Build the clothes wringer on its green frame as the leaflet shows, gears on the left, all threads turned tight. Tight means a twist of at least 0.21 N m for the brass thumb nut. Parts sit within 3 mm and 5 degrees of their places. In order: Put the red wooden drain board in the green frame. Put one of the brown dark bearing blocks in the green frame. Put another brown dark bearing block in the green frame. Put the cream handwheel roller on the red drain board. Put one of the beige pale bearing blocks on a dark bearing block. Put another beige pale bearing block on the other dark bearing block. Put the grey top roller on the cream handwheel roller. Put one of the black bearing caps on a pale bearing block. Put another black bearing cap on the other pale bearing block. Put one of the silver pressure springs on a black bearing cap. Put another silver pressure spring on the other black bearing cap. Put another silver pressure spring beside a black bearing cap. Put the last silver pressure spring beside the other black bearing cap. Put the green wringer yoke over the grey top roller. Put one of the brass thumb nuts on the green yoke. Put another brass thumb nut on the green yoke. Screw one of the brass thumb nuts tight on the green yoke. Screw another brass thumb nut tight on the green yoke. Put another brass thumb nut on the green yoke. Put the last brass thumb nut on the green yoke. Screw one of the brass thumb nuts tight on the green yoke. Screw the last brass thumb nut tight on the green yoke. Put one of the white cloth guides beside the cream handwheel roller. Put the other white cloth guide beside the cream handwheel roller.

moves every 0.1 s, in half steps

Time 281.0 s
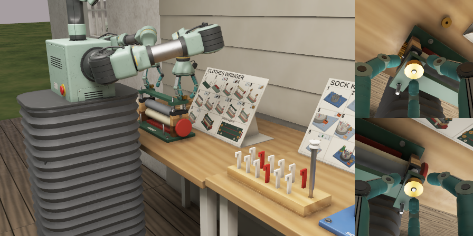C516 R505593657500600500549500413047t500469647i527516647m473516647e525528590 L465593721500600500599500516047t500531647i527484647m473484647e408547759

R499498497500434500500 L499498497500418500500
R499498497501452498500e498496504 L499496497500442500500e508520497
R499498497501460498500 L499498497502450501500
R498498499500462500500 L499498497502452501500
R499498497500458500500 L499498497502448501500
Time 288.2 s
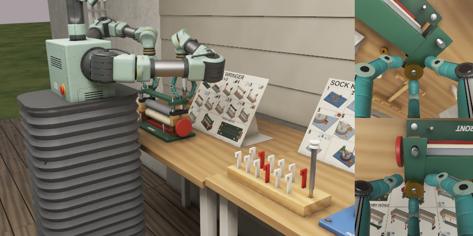C516 R505594657500600500497500600040t500472646i524514646m475514646e527554593 L465594721500600500402500480040t500528646i524486646m476486646e405524756

R498494499500428500500 L498494499500428500500
R499490497500384500500 L499492497502382501500
R499490497500360500500 L499492497502358501500
R499492497500352500500 L499492497501350498500
R499494497500352500500 L499494497501348498500
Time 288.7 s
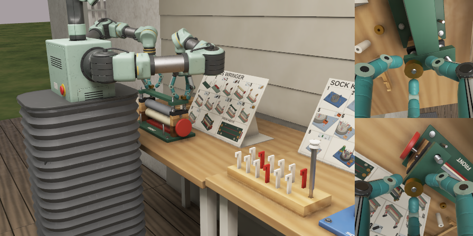C516 R505593657500600500431500572041t500472646i525514646m475514646e527546592 L466593721500600500441500419040t500528646i524486646m476486646e406526757

R499496497500350500500e500466491 L498496499501348498500
R499496497502350501500 L496496498500348500500
R499498497502350501500 L498496499500348500500
R498496499500352500500 L499496497500348500500
R498496499500352500500 L499498497501348498500
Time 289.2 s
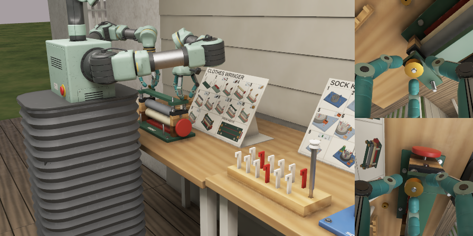C516 R505593657500600500404500473041t500472646i525514646m475514646e527539590 L465593721500600500545500411040t500528646i524486646m476486646e406531758

R498496499500350500500 L499498497501348498500
R499498497500350500500 L499498497501348498500
R499498497502350501500 L499498497500348500500
R499498497502350501500 L499498497500348500500
R497498496500350500500 L499498497500348500500
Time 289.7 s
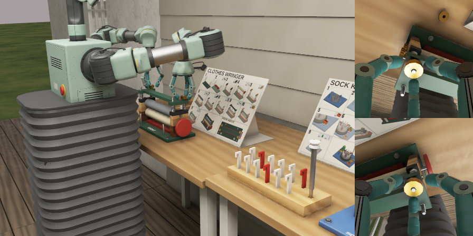C516 R505593657500600500478500402041t500472646i525514646m475514646e526532590 L466593721500600500600500499040t500528646i524486646m476486646e406537759

R499496497500350500500 L498498499500348500500
R496498498500350500500 L496498498500348500500
R498496499502350501500 L498496499501348498500
R499498497502350501500 L499496497501348498500
R499496497502350501500 L499496497500348500500
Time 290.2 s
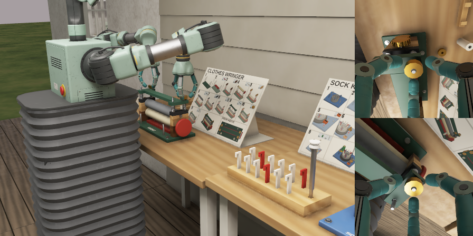C516 R505593657500600500576500435041t500472646i525514646m475514646e525526590 L466593721500600500547500588040t500528646i524486646m476486646e407543759

R499498497500350500500 L499498497500348500500
R499498497500350500500 L499500497500348500500
R498500499500352500500 L499500497500348500500
R499502497500352500500 L499502497500348500500
R498504499500350500500 L499502497500348500500
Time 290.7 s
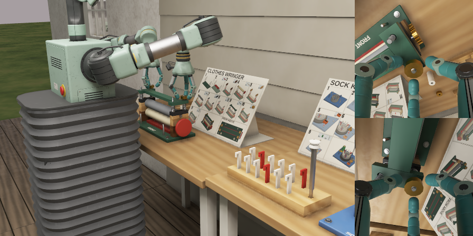C516 R505593657500600500593500536041t500472646i525514646m475514646e523522590 L466593721500600500443500582040t500528646i524486647m476486646e408550759

R499504497500376500500t500507500i493496500m506497500 L499504497500374500500t500492500i496502500m506504500
R498500499500422500500t500503499i496497499m504498499 L499502497500420500500t500490500m508505500
R499498497500466500500t500514495i482490492m518490492 Lt500496500i496502500
Rt500504500i496498500m503498500 Li496502500m503502500
Rt500496502i503502502m497502502 Li496502500m499500500
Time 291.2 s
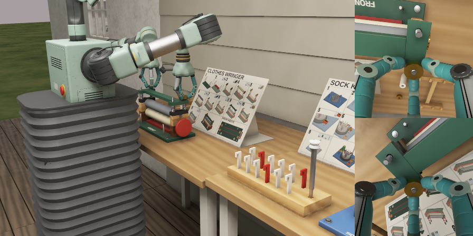C516 R505594657500600500560500580025t500479645i518510645m483510644e523520591 L466594721500600500407500538028t500522647i521488647m482490646e409554758

Rt500508496i487492493m511494495 Li498501500m499500500
Rt500522488i471483480m527485482 Lt500490496i489507494m512507494
Rt500527484i466480473m532481475 Lt500484493i482511489m520511489
Rt500524486i468482475m529483477 Lt500483492i480511488m521512488
Rt500518491i474486483m523487485 Lt500482491i478512486m523513486
